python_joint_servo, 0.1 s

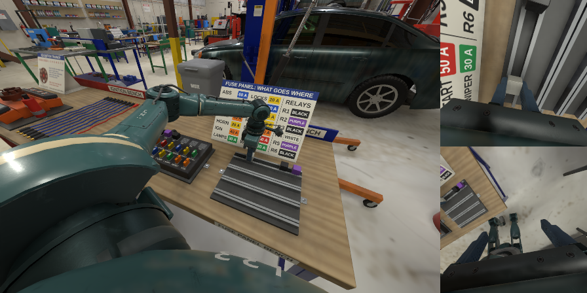R joints 153 34 -120 86 -42 105 -136, 393 -200 440, 0 0 -100, 0 -100 0, 110. L joints 86 47 -97 85 88 -81 -34, 520 282 44, 0 1 -100, -95 -32 0, 27. Torso joints 346. Base. Head 43 40. Camera 91 58 484, 56 52 -64, 68 -73 0
right.servo_j([2.673, 0.599, -2.092, 1.495, -0.729, 1.840, -2.370])
right.gripper.move(0.110)
left.servo_j([1.505, 0.828, -1.690, 1.475, 1.539, -1.405, -0.595])
left.gripper.move(0.027)
torso.move(0.346)
base.move(0.000, 0.000, 0.000)
head.move(0.751, 0.698)

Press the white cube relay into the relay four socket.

left.servo_j([1.512, 0.830, -1.687, 1.479, 1.542, -1.414, -0.594])
left.gripper.move(0.000)
head.move(0.749, 0.697)
